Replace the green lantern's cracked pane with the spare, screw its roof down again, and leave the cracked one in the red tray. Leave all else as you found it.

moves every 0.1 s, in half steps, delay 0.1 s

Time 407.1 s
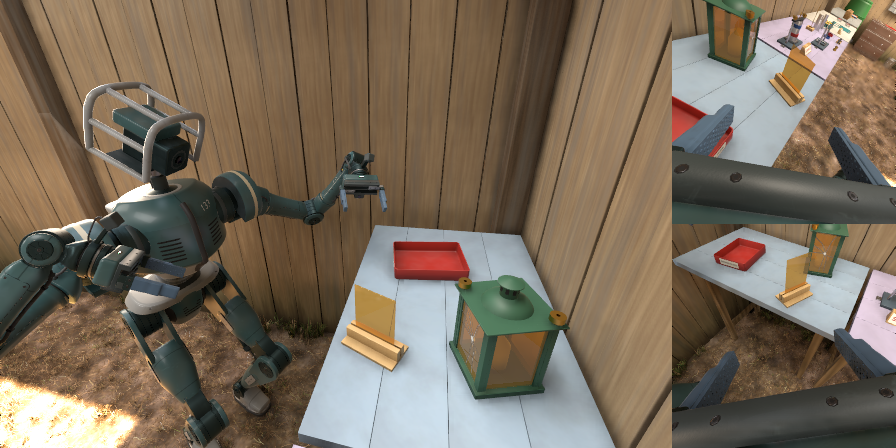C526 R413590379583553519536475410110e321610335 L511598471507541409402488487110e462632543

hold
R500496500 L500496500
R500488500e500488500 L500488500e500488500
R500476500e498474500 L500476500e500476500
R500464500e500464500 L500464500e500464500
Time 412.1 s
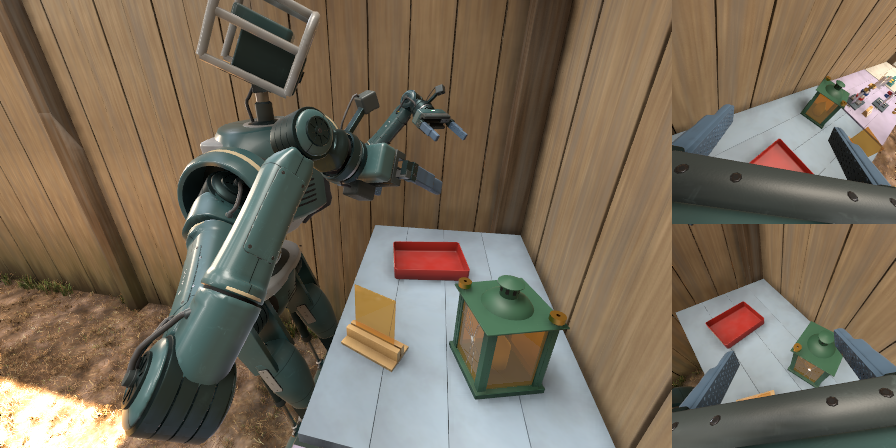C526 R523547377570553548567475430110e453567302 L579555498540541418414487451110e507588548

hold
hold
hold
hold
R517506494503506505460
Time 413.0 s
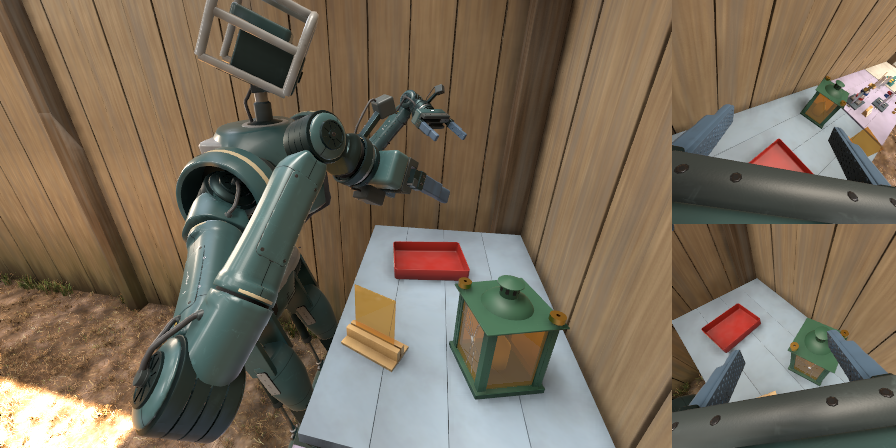C526 R529550375570555545562483423091e456568303 L579555498540541418414488451110e507588548

R560538486510526516500
R559544488508526517500
R557548491506526517500
R556550493504526518500
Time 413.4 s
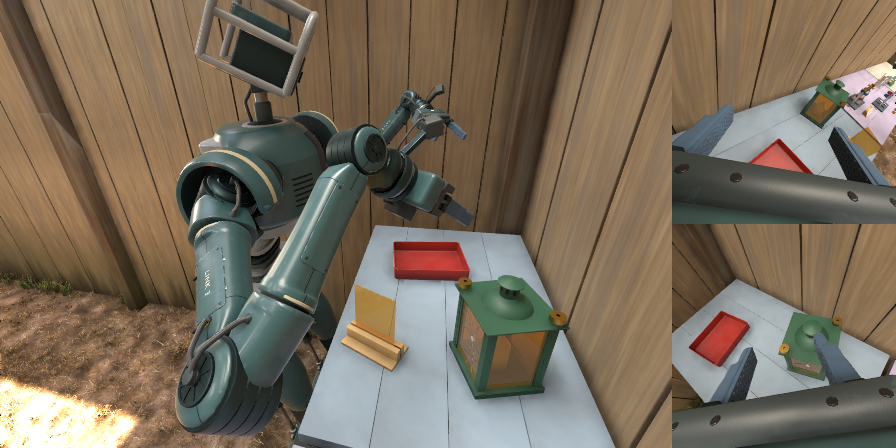C526 R542559372570561536548496412066e465572306 L579555498540541418414488451110e507588548

R554552495502528518500
R551554500500528516500
R550556503499528515500
R546554503496528511500
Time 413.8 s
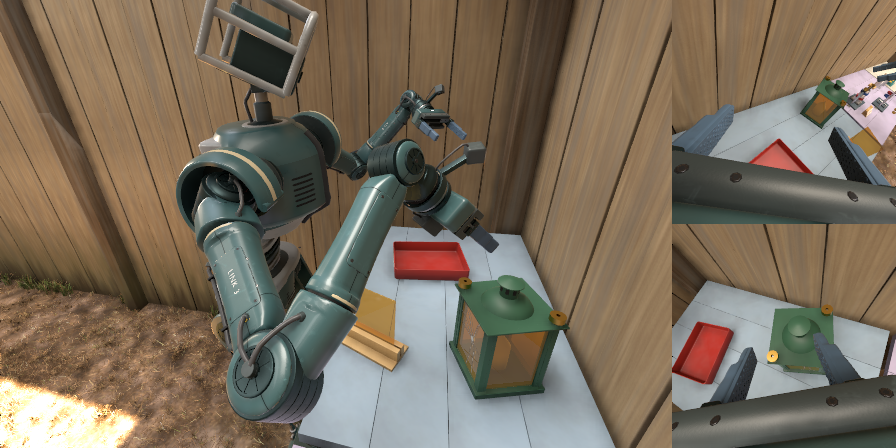C526 R552569371568569525532503405066e476575311 L579555498540541418414488451110e507588548

R542552504494526510500
R534542504494522508500
R523532503495516505500
R511516502497508503500
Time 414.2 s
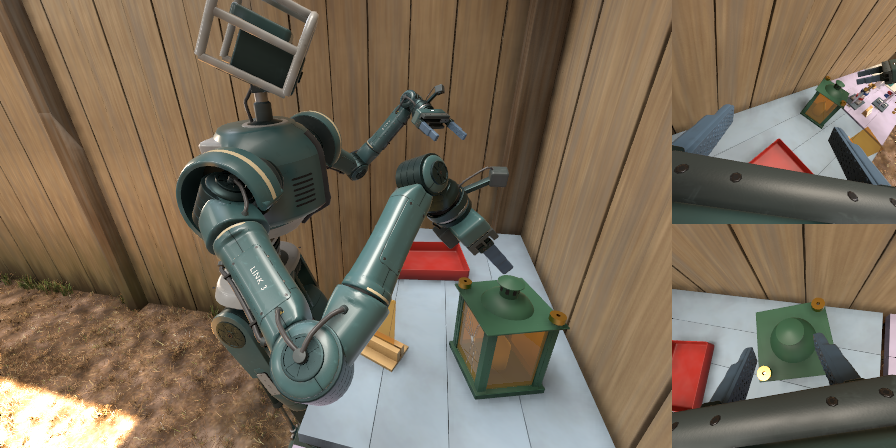C526 R563581372565576508511501401066e485578318 L579555498540541418414488451110e507588548

hold
hold
hold
hold
R512520497500500500496
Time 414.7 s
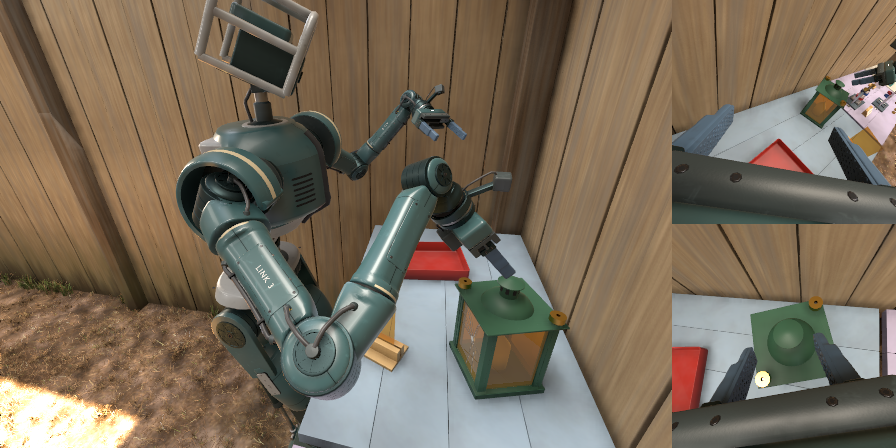C526 R564583373564577504507500400066e487579319 L579555498540541418414488451110e507588548

R524540496
R528550497
R528544497500502500500
R527538500
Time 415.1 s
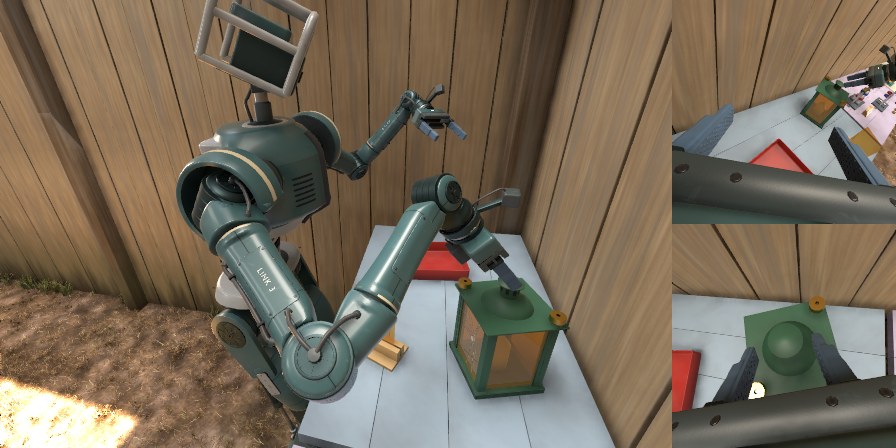C526 R569591372564577504507500400062e486581320 L579555498540541418414488451110e507588548

R525532500
R522528499
R518524500
R513514501
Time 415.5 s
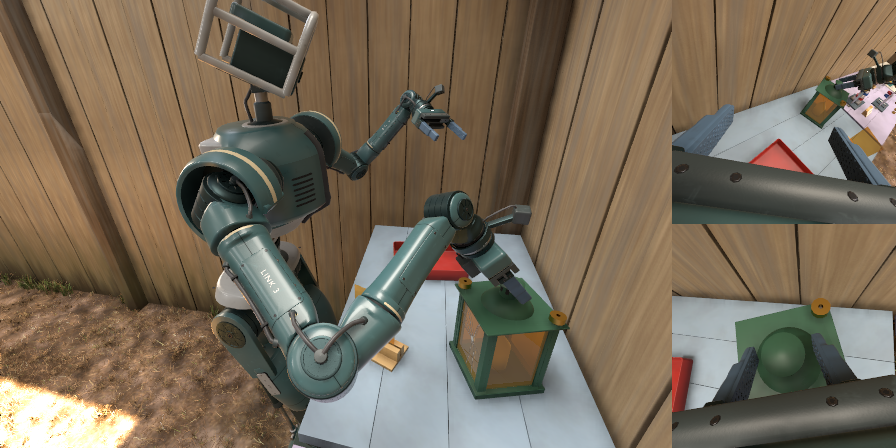C526 R574598372564577504506500400062e486584322 L579555498540541418414488451110e507588548

R504506501
hold
R498500500502500500460
R500498500500500500460
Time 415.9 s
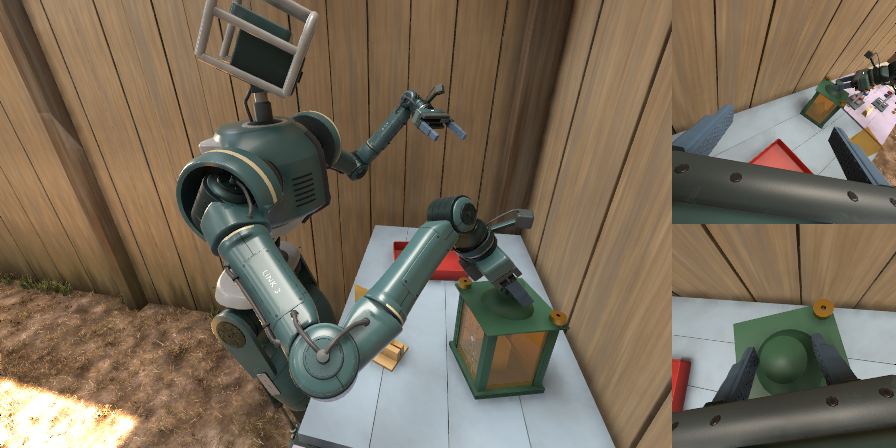C526 R575600372564577504506500400062e487585323 L579555498540541418414488451110e507588548

R500498500500500500460
R500500500500500500460
R500500498500500500460
R500500498500500500490
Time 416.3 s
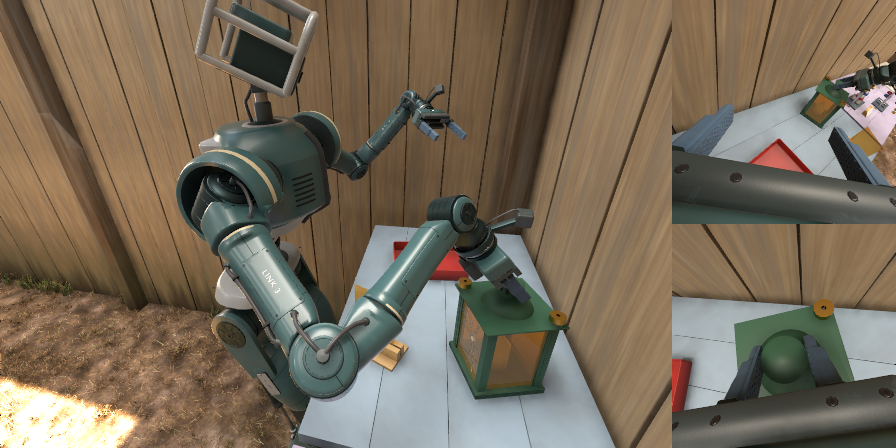C526 R575599372564577504506500400045e487585323 L579555498540541418414488451110e507588548

R500500498500500500490
R500500498500500500490
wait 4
R500484498
R500468500
R498454511
R496444528
R492454551
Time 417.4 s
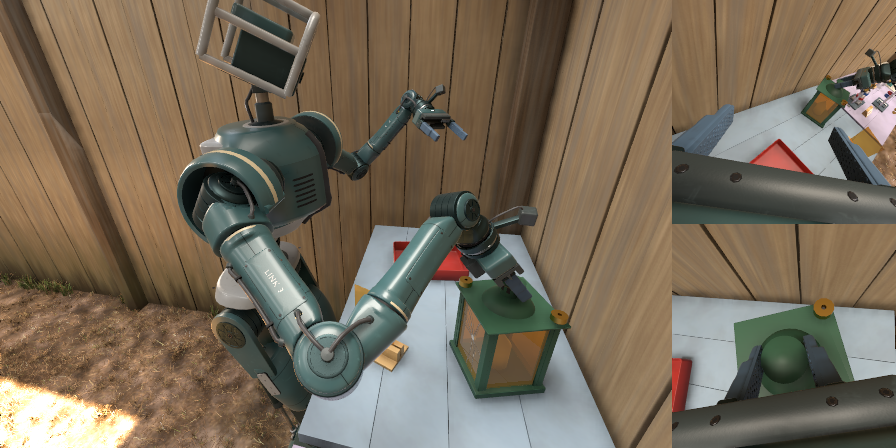C526 R575597372562578503506500400045e489583323 L579555498540541418414487451110e507588548

R485464567
R483474576
R483482576
R485490567501498498500
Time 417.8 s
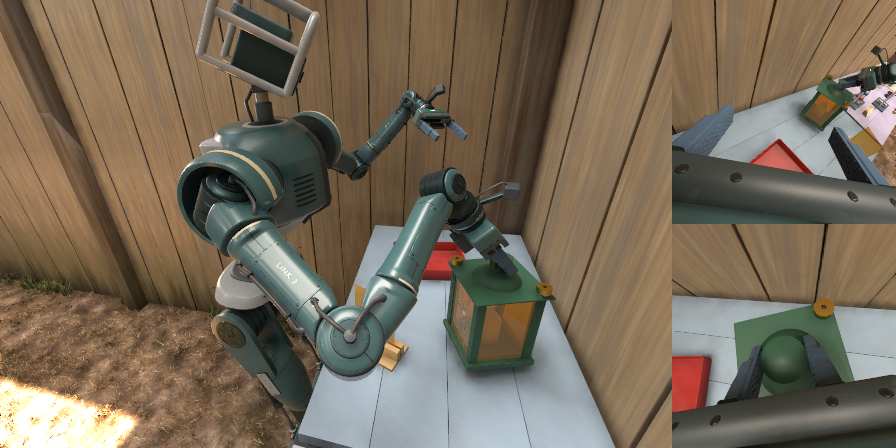C526 R573592383563577503506500400045e496582330 L579555498540541418414487451110e507588548

R489494556
R490500537
R491508523
R492512510
